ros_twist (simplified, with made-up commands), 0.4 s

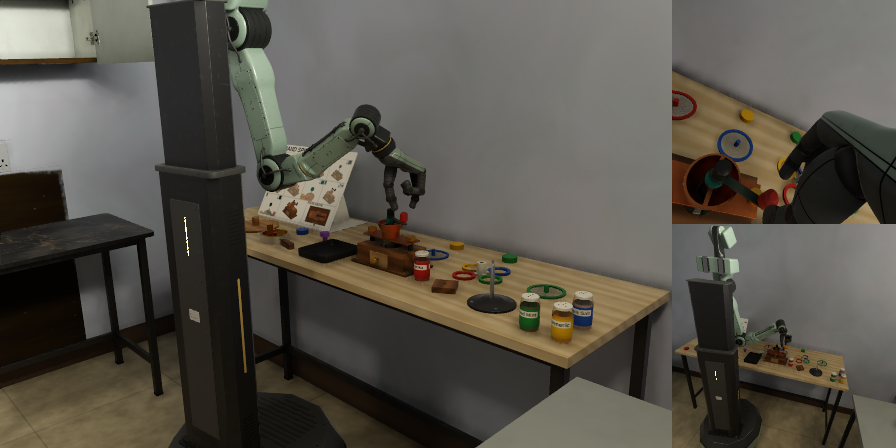R 227 -432 1015, 0 1 -100, 90 -44 0, 20, tips 19 29 149, 20 84 150, 8 52 89, -13 49 79. Base. Camera -1143 -1371 1391, 73 63 -25, 65 -76 -3

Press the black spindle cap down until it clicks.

twist: {linear: {x: 0.000, y: -0.002, z: -0.067}, angular: {x: 0.00, y: 0.00, z: 0.00}}
gripper: {position: 0.018}
thumb: {thumb_x: 0.000, thumb_y: 0.001, thumb_z: 0.000}
index: {index_x: 0.000, index_y: -0.002, index_z: 0.000}
middle: {middle_x: -0.002, middle_y: 0.000, middle_z: 0.002}
ring: {ring_x: 0.000, ring_y: 0.000, ring_z: 0.003}
cmd_vel: {linear: {x: 0.000, y: 0.000}, angular: {z: 0.000}}
